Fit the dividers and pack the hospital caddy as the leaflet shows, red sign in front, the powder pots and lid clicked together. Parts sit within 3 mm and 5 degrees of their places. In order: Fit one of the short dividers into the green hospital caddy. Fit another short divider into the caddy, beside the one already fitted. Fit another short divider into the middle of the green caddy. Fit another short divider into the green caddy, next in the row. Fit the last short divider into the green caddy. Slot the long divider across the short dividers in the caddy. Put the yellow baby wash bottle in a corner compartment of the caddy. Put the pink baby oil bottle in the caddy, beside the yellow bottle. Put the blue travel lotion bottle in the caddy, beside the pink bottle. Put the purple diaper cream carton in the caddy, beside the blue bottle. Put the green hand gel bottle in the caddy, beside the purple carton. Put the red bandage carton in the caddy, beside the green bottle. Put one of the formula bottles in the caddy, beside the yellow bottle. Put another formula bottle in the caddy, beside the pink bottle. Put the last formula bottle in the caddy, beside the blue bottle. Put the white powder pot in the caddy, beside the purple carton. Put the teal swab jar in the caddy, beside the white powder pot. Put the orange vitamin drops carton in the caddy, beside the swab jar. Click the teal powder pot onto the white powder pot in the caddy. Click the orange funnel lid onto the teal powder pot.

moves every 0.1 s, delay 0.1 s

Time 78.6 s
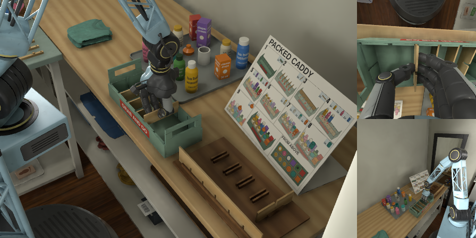C542 R486725513494599511445487583000t500487675i530509677m500509678r470509677e442559464

R499506500
R500506500
R500506500
R500506500
R500506500
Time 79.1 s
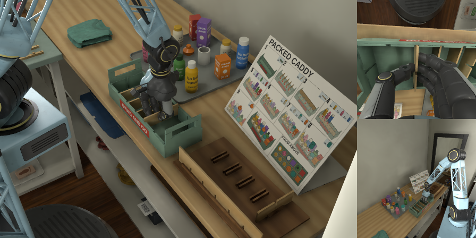C542 R485728513494599511445487583000t500487675i530509677m500509678r470509677e445561465

R499505500t500511496i500494498m500493498r500494498
R499506500t500499500i500499500m500499500r500499500
R500506500i500501500m500501500r500501500
R500506500
R500504500t500500499i500501499m500501499r500501499
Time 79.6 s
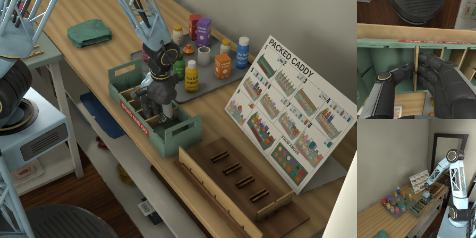C542 R485731513494599511445487583002t500485675i530510678m500510679r470510678e447562465

Rt500499499i500501499m500501499r500501499
Rt500495500i500505500m500505500r500505500
Rt500494500i500507500m500508500r500506500
Rt500494501m500506500r500506501
R500499500t500498501
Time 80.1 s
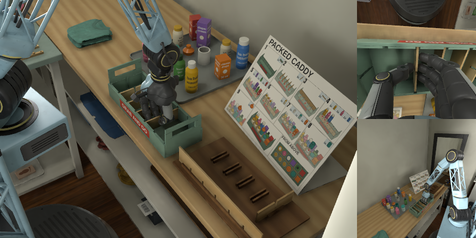C542 R485733513494599511445487583010t500481675i530514678m500514678r470514677e448563466

R500495500t500500501i500502501
R500488499t500499500i500503500m500503500r500503500
R503478496500504500500
R508468491500509500500i500502500
R515459484500516500500t500499500
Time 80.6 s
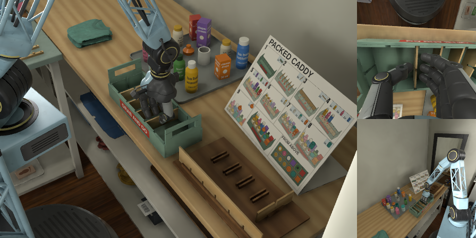C542 R486728512494599511447487584018t500478676i530519678m500519678r470519678e444561464

R521454477499523500500
R527453470499530500500
R530456466500535500500
R533467463500538500500
R535479461499539501500
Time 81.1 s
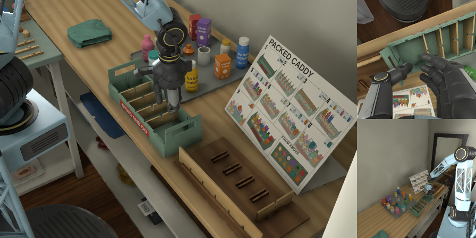C542 R496706501500599512486488598019t500478676i530520678m500520678r470520678e424552463

R536491461499540501500
R536497461499540500500
R535500461499540500500
R535500461499540500500
R536500460499541500500
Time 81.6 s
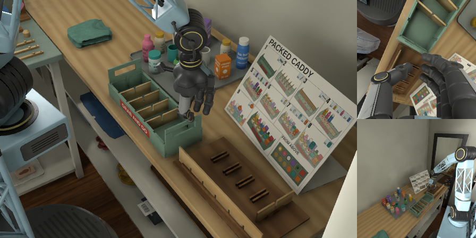C542 R514700481506599509552489585019t500478676i530520678m500520678r470520678e426552462

R535500461499540500500
R536500461499540500500
R536501461499540500500
R536500461500540500500e524512498
R535500461500540500500e526513498
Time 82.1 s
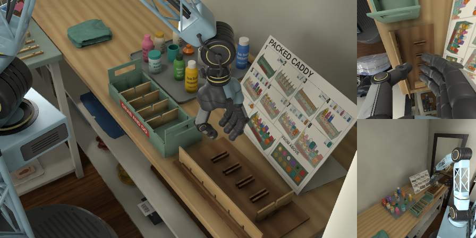C542 R532700461508600503595491531019t500478676i530520678m500520678r470520678e437557462

R536500461499540500500e527515500
R536501462499540500500
R536508461500540500500
R535517461500539500500
R533530463500537500500
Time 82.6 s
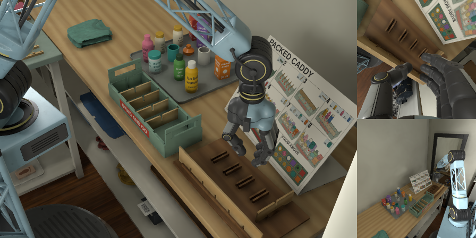C542 R549701441507600497592493462019t500478676i530520678m500520678r470520678e451565461

R530539468499533499500
R524540474499527499500
R518535480500521499500
R511525488500512499500
R505516494500505499500
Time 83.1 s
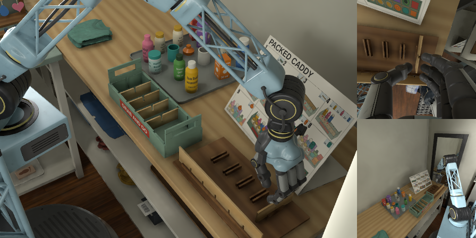C542 R563718426503600495560494420019t500478676i530520678m500520678r470520678e471581460

R501508499499501499500
hold
hold
R500500500500500500500
hold
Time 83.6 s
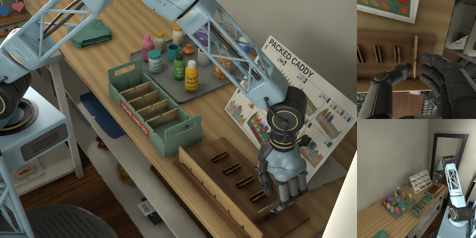C542 R564723424504600494556493417019t500478676i530520678m500520678r470520678e474584460

hold
R500504500
R500507501t500501500i500499500m500499500r500499500
R500512501t500504500i500495500m500495500r500495500
R500513501
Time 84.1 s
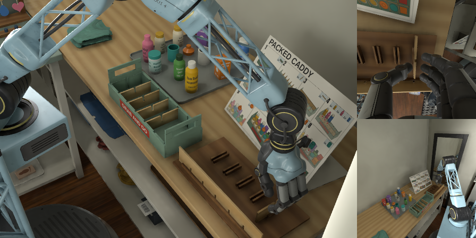C542 R564724424504600494556493417019t500478676i530520678m500520678r470520678e474585460

R499514500t500504500i500495500m500495500r500495500
R500512500t500504500i500495500m500495500r500495500
R500510500t500504500i500495500m500495500r500495500
R500507501t500504500i500495500m500495500r500495500
R500504501t500504500i500495500m500495500r500495500
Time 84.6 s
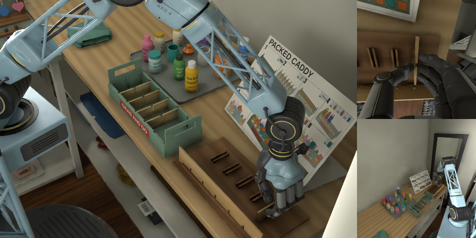C542 R564731424503600494556493417006t500483675i530513678m500513678r470513678e477588460

Rt500504500i500495500m500495500r500495500
R500500500t500504498i500498499m500498499r500498499
Rt500513494i500494497m500494497r500494497
Rt500521489i500490495m500490495r500490495
R499497500t500522488i500489494m500489494r500489494
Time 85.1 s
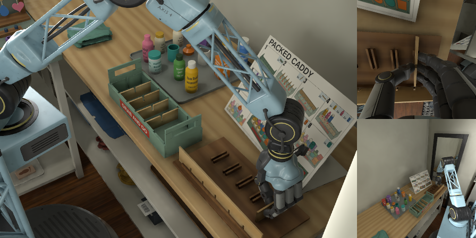C542 R564732424504600494556493417001t500485675i530510678m500510678r470510678e477589460

R499492501t500522489i500488495m500488495r500488495
R495483506i500488495r500488495
R487476514
R478468524499500500500
R470462531
